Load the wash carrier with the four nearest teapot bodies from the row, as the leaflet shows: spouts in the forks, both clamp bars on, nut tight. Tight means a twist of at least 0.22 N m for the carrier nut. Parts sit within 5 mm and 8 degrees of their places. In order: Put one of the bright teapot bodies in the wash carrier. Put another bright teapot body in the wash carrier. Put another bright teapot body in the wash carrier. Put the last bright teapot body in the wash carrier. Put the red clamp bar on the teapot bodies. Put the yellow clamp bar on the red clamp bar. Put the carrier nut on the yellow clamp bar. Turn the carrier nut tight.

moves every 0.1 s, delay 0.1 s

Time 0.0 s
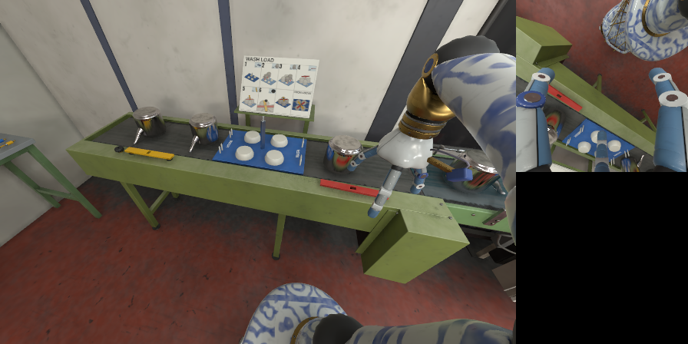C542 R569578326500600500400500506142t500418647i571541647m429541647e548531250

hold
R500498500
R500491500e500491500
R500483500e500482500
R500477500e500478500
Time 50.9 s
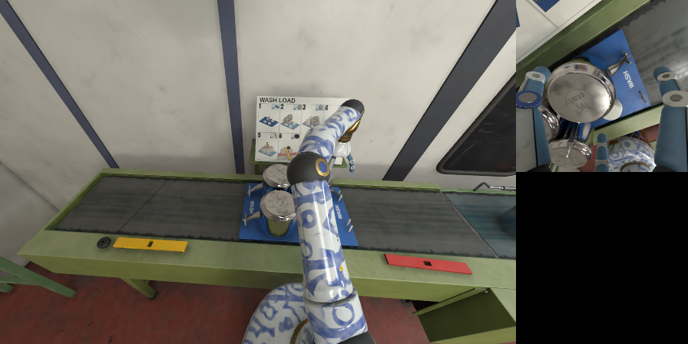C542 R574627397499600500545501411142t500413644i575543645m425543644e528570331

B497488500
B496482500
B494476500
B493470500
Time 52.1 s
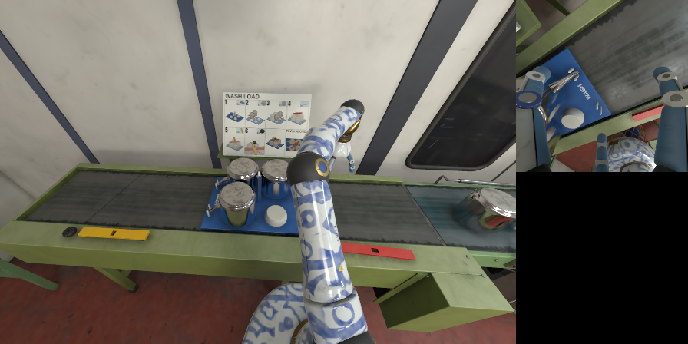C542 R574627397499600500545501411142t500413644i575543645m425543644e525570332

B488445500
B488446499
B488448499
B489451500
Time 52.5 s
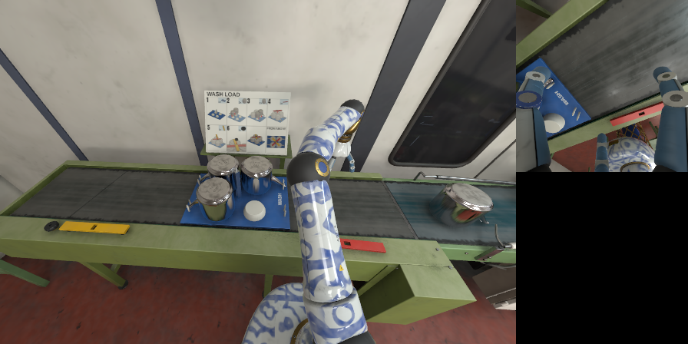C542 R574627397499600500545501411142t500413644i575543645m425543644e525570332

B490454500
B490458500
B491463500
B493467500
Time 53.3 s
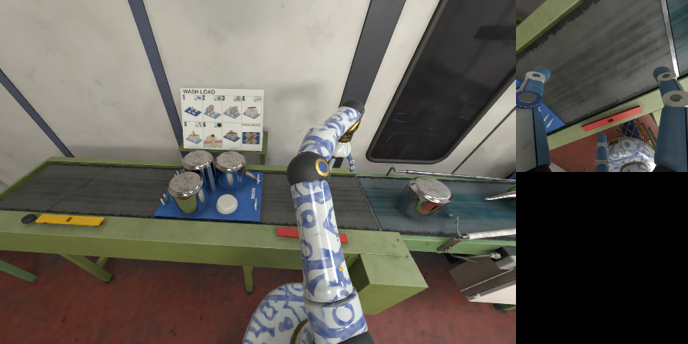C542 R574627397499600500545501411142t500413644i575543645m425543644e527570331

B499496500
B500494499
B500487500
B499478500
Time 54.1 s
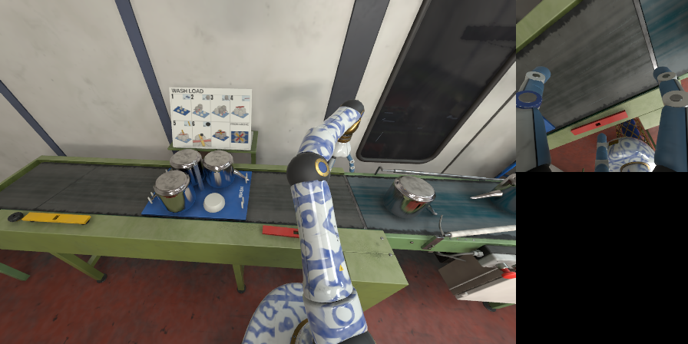C542 R575627397499600500545501411142t500413644i575543645m425543644e526570331

B498447500
B497445500
B497443500
B497442500
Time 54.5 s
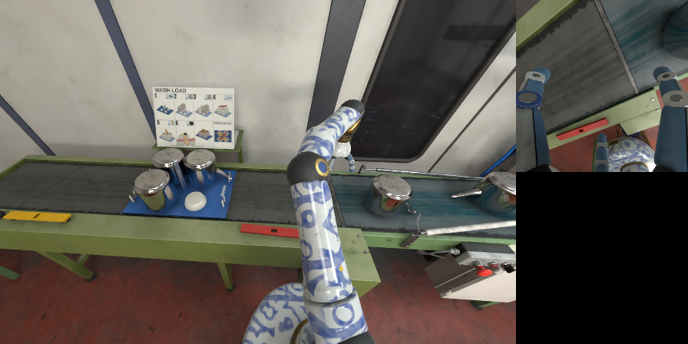C542 R575627397499600500545500411142t500413644i575543645m425543644e525570331

B497443500
B497444500
B498447500
B498450500
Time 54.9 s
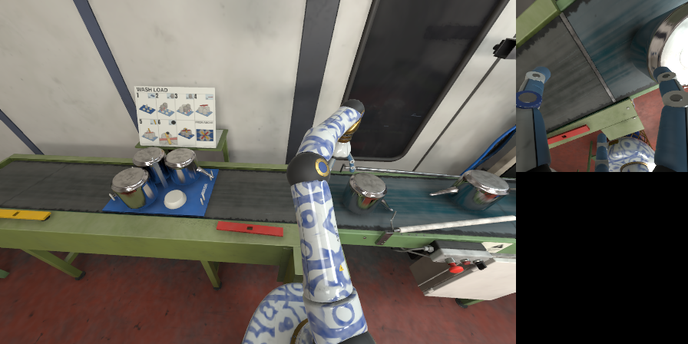C542 R575627397499600500545501411142t500413644i575543645m425543644e525570331

B498456500
B498463500
B498469500
B499476500
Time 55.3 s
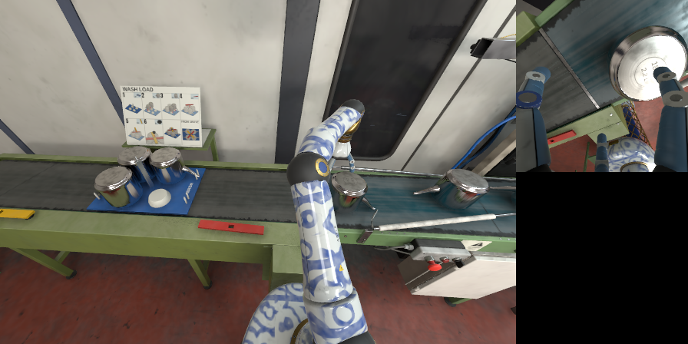C542 R574627397499600500545501411142t500413644i575543645m425543644e526570331

B499484500
hold
hold
hold
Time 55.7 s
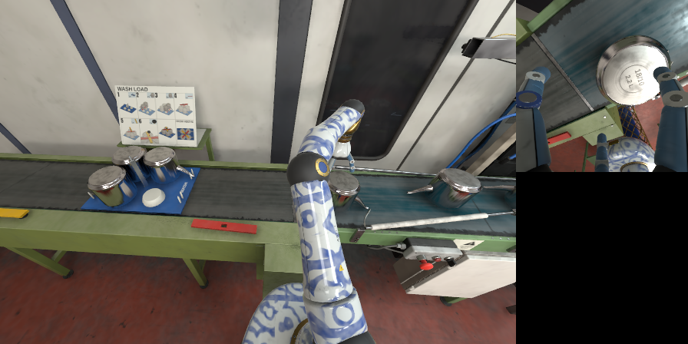C542 R574627397499600500545501411142t500413644i575543645m425543644e527570331

hold
hold
hold
R503500499500501500500
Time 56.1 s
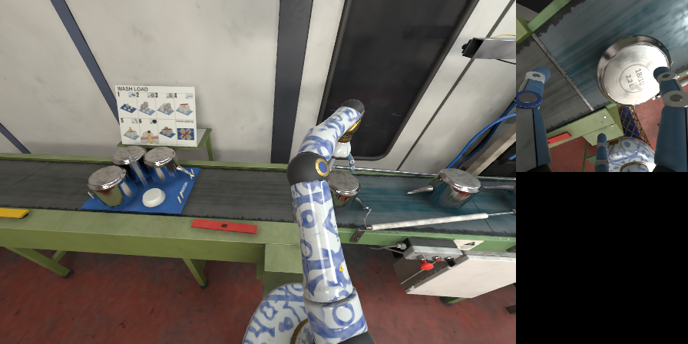C542 R574627397499600500545501411142t500413644i575543645m425543644e528570331

R508499497500502500500
R516499494500504500500t500499499i501501499m499501499
R522499491500505500500t500500499m500500499
R525500490500506500500t500494496i505503496m495503496
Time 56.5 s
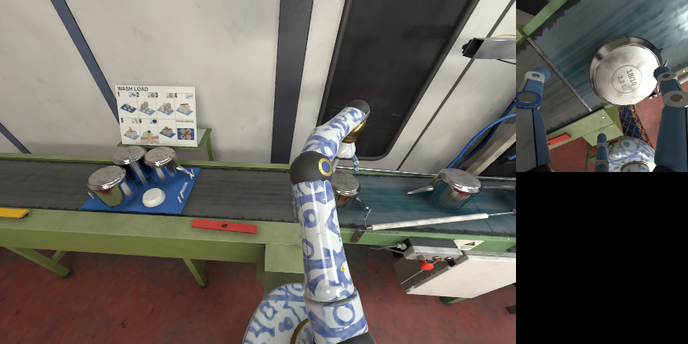C542 R579627395499600500541501409142t500413644i575543644m425543644e529570331

R524500491500506500500t500499499i501500499m499501499
R518499494500504500500t500494497i505503496m495503496
R511499496500502499500t500495497i505503496m495503496
R505499498500501499500
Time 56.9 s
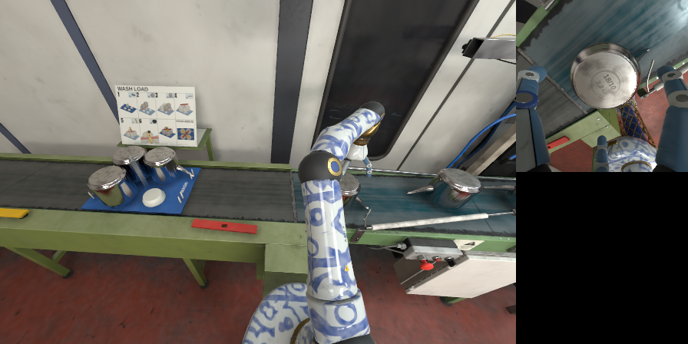C542 R588627392499600500534501406142t500409641i579545641m422545641e534570331

R501500499
hold
hold
R501504501t500502502i498499502m502499502
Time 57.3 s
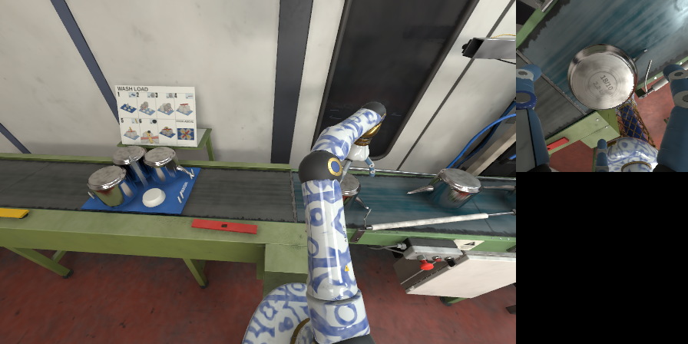C542 R589627391500600500534500406142t500405638i582548638m418547638e534570331

R503510502500501501500t500505503i495497503m504497503
R503520502500502501500t500515506i482490508m517490508
R502527502500503500500t500505503i497498503m503498503
R500529501i500500501m501500501e494513508
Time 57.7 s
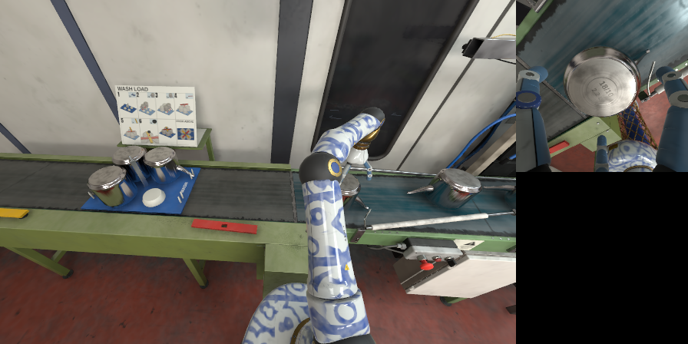C542 R590633392499600500532501405142t500415643i573542644m427542643e535571332

R500527501500502500500t500495498i500500501m501500501
R500522500t500499500i501500500m499501500
R501515500
R500507499
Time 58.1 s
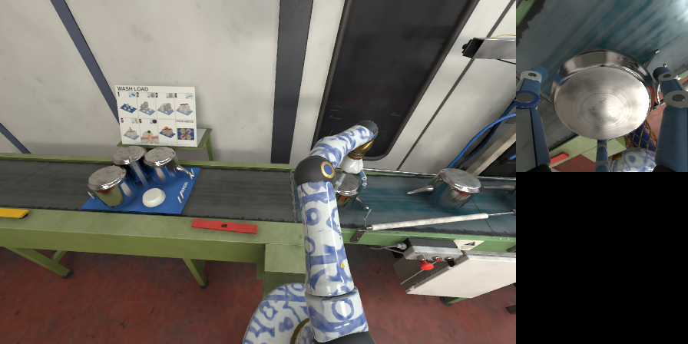C542 R590644392498600500529500404142t500412643i575543644m425543644e533576335

hold
hold
Rt500504502i497499501m504498502
Rt500510503i492496503m509495503
Rt500513503i490494503m512493503
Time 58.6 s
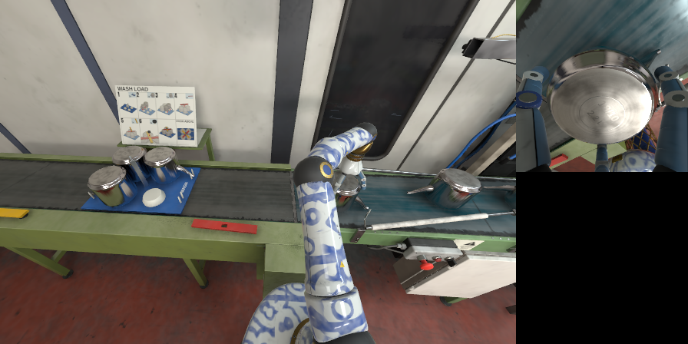C542 R590645392499600500529500404142t500413644i575543644m424544644e533577335

Rt500509502
Rt500499500i497498501m502499501
Rt500505502i482489505m518490505
Rt500519505i464479505m535479505
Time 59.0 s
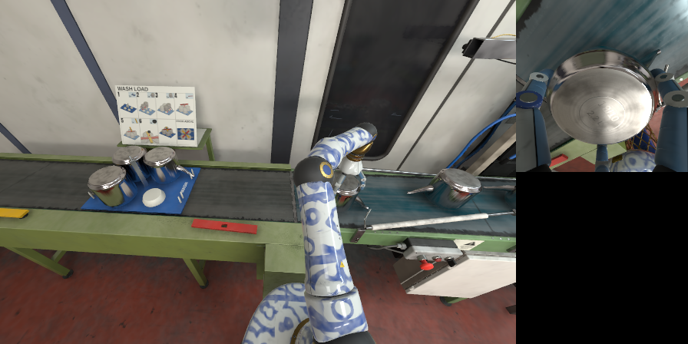C542 R590645392499600500529500404142t500420646i569540646m431540646e533577335

Rt500532505i452473502m548472501
R500500501
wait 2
R500495500
R499488500
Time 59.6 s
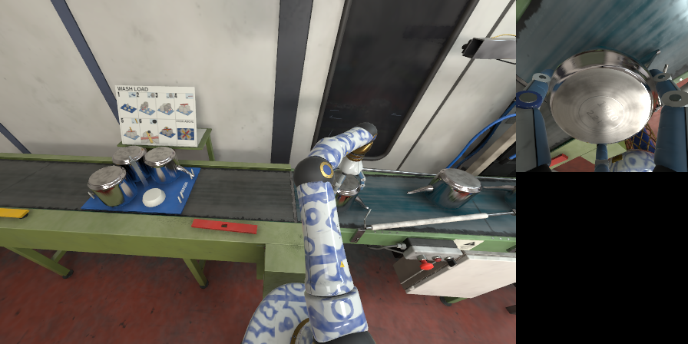C542 R590645392499600500529500404139t500421647i567538647m433538646e533577335

R499476500
R500466499
R500459499
R500459499500500499500
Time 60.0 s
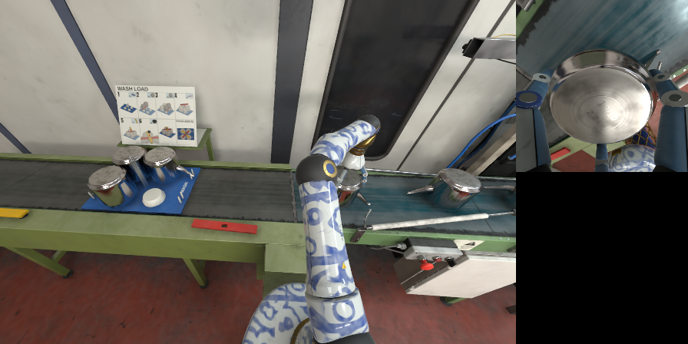C542 R590636392499600500529500404139t500421646i567538647m433538647e534573333

R499467500
R499479500
R500489500
hold
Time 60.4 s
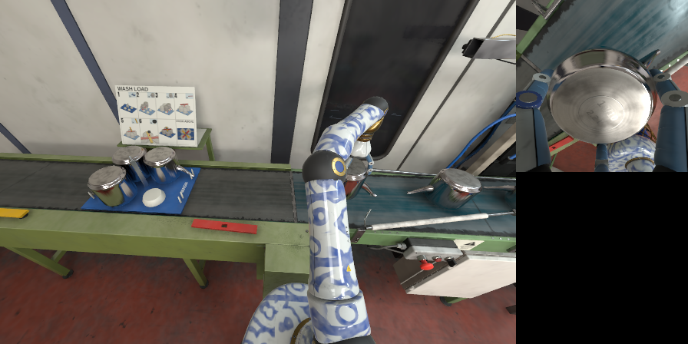C542 R589623392500600500530500404139t500421646i567538647m433538647e537569331

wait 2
Ri454474501m546472501
hold
B500504500
B500510500
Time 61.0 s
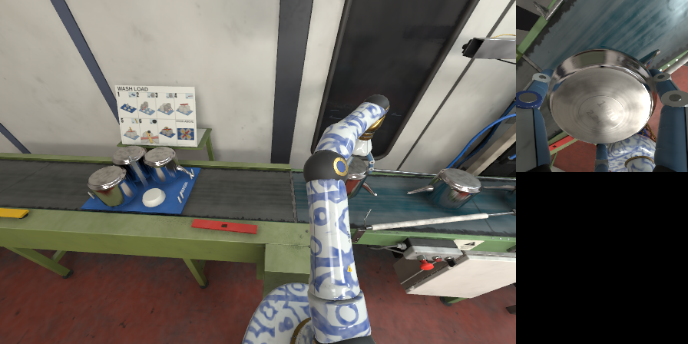C542 R589622392499600500530500404139t500421646i567538647m433538647e537569331

B501518500
B501526500
B502534500
B502539500
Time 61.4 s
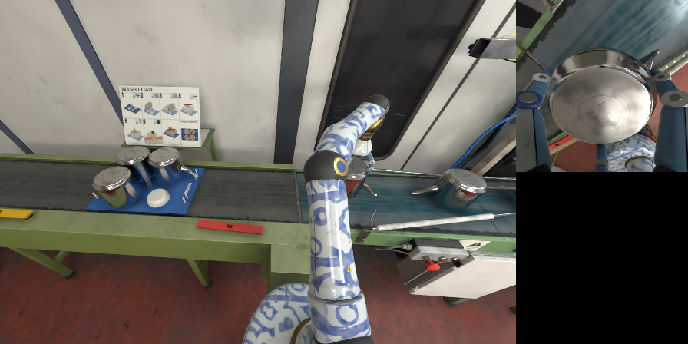C542 R589622392499600500530500404139t500421646i567538647m433538647e537569330

B502545500
B502549500
B502553501
Ri455473501m546472501 B502555501
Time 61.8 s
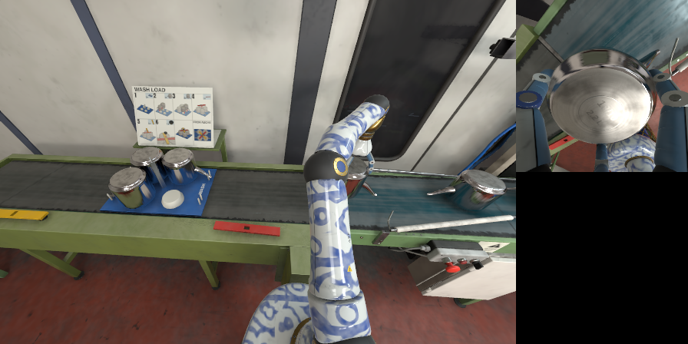C542 R590622392499600500530500404139t500421646i567538647m433538647e537569331

B502556500
B502557500
B503556500
B503554500
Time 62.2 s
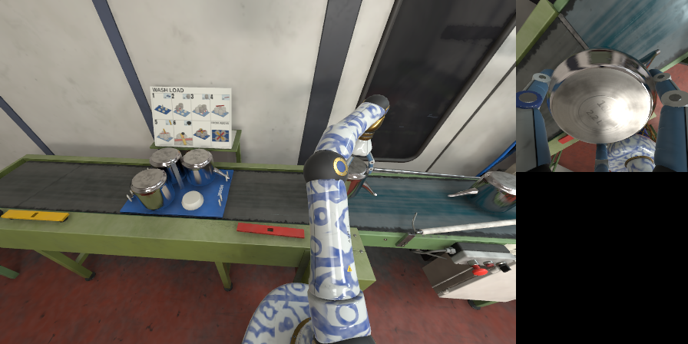C542 R589622392499600500530500404139t500421646i567538647m433538647e537569331

B502551500
B501547500
B502541501
B502535500
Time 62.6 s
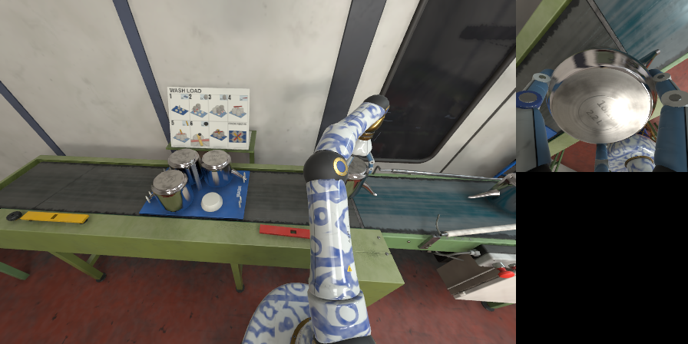C542 R590622392500600500530500404139t500421646i567538647m433538647e538569331

B501528500
B500521500
B500513500
Rm546471501 B501506500
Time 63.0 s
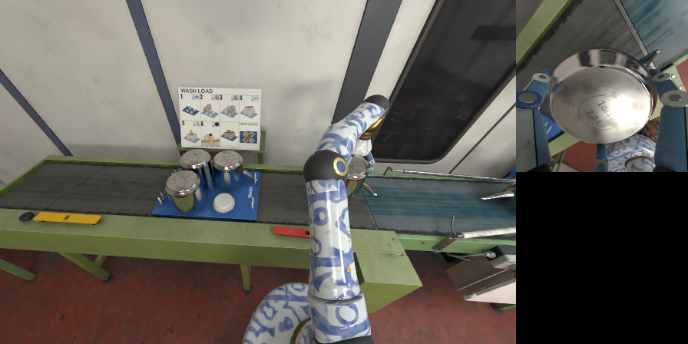C542 R590622392500600500530500404139t500421646i567538647m433538647e538569331

B503507500
B505516500
B509528500
B513538500
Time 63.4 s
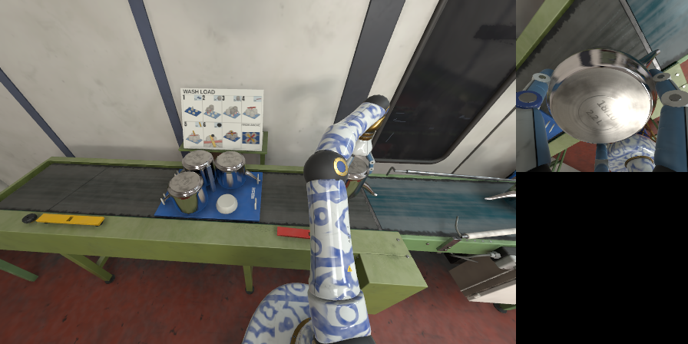C542 R589622392499600500529500404139t500421646i567538647m433538647e536569331

B516547500
B518554500
B519559500
B520561500
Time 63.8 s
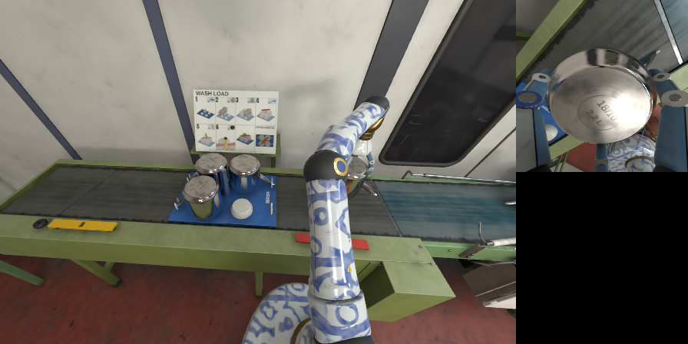C542 R589622392499600500530500404139t500421646i567537647m433537647e537569331

B520561500
B519558500
Rt499531505i456473501m545471500 B517552501
B515545501
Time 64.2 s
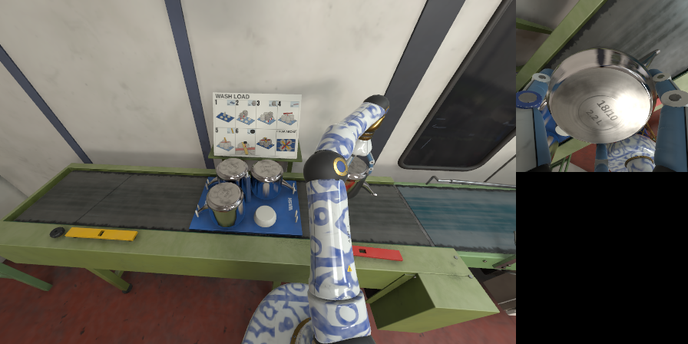C542 R590622392500600500530500404139t500421646i567537647m433537647e538569330

B512535500
B508524500
B504512500
hold
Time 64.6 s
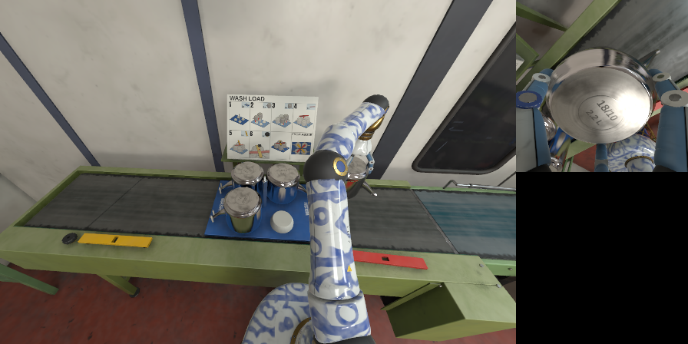C542 R590622392500600500530500404139t500421646i567537647m433537647e538569330

hold
hold
hold
R497498496
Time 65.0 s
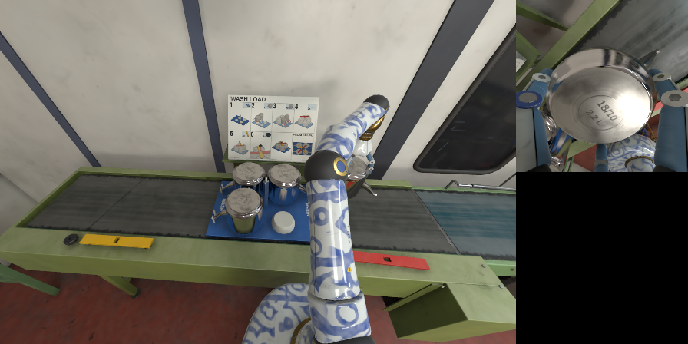C542 R590622392499600500530500404139t500421646i567537647m433537647e537569331

R493498491500499500500
R486497483500498500500
R479496476500497500500t499532505i457473501m545470500
R471495470500496500500
